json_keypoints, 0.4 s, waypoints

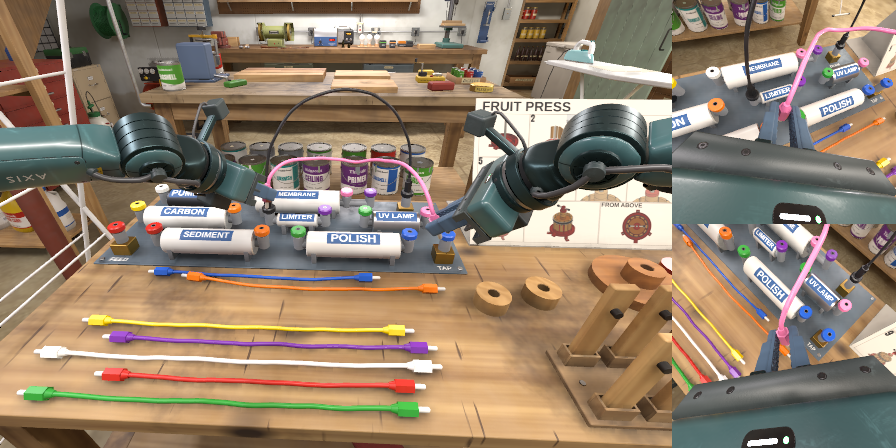R 513 -136 150, 51 44 -73, 81 -54 24, 15. L 596 144 152, 69 -39 -61, -53 -85 -6, 16. Base. Head 2 33. Camera 118 3 402, 84 3 -55, 3 -100 0
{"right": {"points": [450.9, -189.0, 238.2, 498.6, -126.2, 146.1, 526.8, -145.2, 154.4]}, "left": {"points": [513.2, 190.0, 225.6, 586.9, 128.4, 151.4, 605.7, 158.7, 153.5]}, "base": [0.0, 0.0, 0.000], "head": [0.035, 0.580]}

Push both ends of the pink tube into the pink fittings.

{"right": {"points": [467.4, -196.4, 210.1, 549.9, -139.9, 142.9, 560.2, -157.0, 144.2]}, "left": {"points": [569.2, 92.7, 199.8, 655.5, 39.2, 135.0, 664.5, 57.1, 135.4]}, "base": [0.1, -0.1, -0.001]}
